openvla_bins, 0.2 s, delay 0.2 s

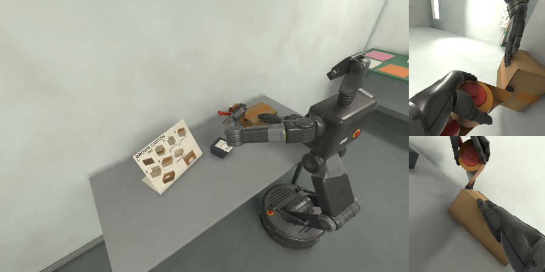R 497 -79 1561, -27 50 82, -71 -68 18, 29, tips 55 104 74, 27 143 97, 4 153 102, -18 145 97, -41 125 83. L 266 -169 1483, 10 -11 99, -69 71 15, 96, tips 19 5 125, 23 -106 124, 1 -110 123, -14 -110 121, -27 -103 102. Base. Camera 1876, -8 -74 -67

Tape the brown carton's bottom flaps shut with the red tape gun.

128 128 128 128 128 128 68 128 128 128 128 128 128 128 128 128 128 128 128 128 128 128 130 128 129 128 128 128 223 127 127 128 128 128 128 128 128 128 128 128 128 128 128 128 128 128 128
